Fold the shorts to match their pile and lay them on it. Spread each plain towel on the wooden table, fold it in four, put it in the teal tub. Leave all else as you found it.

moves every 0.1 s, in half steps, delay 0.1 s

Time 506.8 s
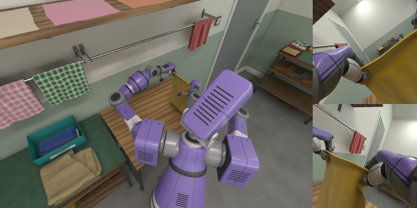C548 R566674444498576565545442568000t517548621i522557626m504554624r488549622e628675387 L541674480546581535435558451000t515458624i522449626m503451626r487453622e454664401

R472540481 L471540478
R472540481 L471540478
R472542481497500501500e477520503 L472540481497500501500
R472540481e477518503 L472540481
R470540480e473536498 L472540481
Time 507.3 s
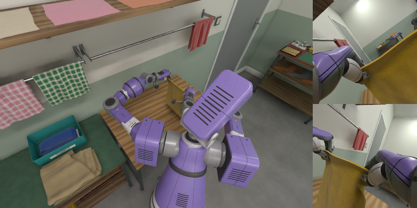C548 R559685439498576565545443569000t517548621i522557626m504554624r488549622e622682388 L534685475546582534435557451000t515458624i522449626m503451626r487453622e446668394

R470540480e457588478 L473540479499502502500
R473542479e456592472 L472540481
R474542480e466562478 L472540481
R473540479500500500500e472542484 L472540481499500502500
R473536482499500502500e475534483 L476536481
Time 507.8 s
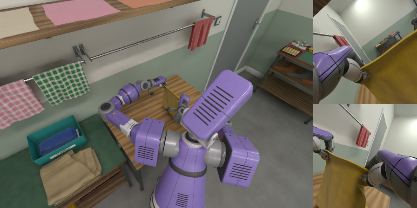C548 R551696434498577564545444569000t517548621i522557626m504554624r488549622e612698384 L526696470545582534434557451000t515458624i522449626m503451626r487453622e440671387

R477532484e479528485 L478534483
R482526487e484522488 L482526487
R487518490 L488518493
R493510496 L493510496
hold
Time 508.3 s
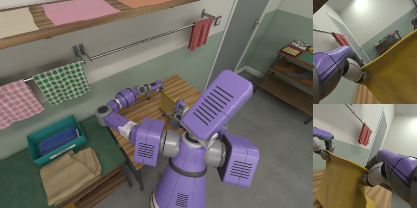C548 R546703430497577564546444569000t517548621i522557626m504554624r488549622e607705380 L521703466545583534434556451000t515458624i522449626m503451626r487453622e437672382

hold
hold
hold
B497503500
B488509500
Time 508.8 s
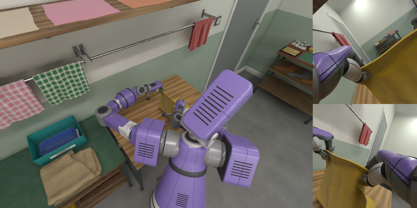C548 R546703430497577564546444569000t517548621i522557626m504554624r488549622e607705380 L521703466545583533433556451000t515458624i522449626m503451626r487453622e436673382

B477517500
B468524500
B464528500
B464528500
B469524500
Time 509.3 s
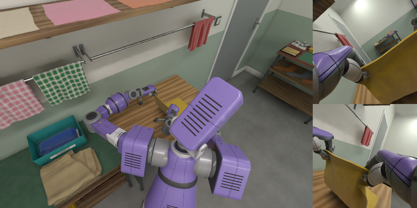C548 R531703418497577564546444569000t517548621i522557626m504554624r488549622e594705370 L506703454545583534434556451000t515458624i522449626m503451626r487453622e424673371

R503500502 B477518500
L503500502 B488509499
hold
hold
hold
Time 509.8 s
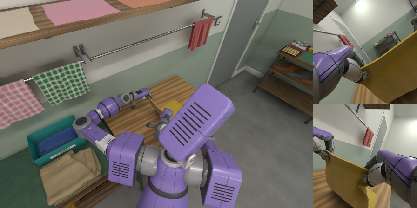C548 R523703411497577564546444569000t517548621i522557626m504554624r488549622e584705361 L498703447545583533433556451000t515458624i522449626m503451626r487453622e414673363

hold
hold
hold
hold
hold
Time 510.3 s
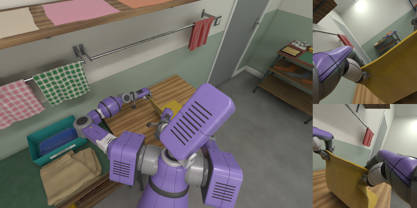C548 R523703411497577564546444569000t517548621i522557626m504554624r488549622e584705361 L498703447545583533433556451000t515458624i522449626m503451626r487453622e414673363

hold
hold
hold
hold
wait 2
R497506498 L497506498
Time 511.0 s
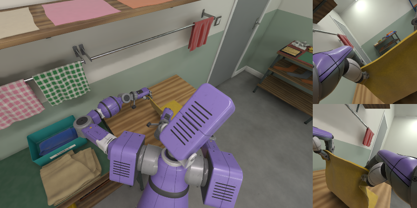C548 R523703411497577564546444569000t517548621i522557626m504554624r488549622e584705361 L498703447545583533433556451000t515458624i522449626m503451626r487453622e414673363

R493514496e491518488 L493514496
R491520492e485532478 L491520492
R487526490e482538471 L487526490
R484532488e482540467 L484532488
R482536487e482540464 L482536487499500502500
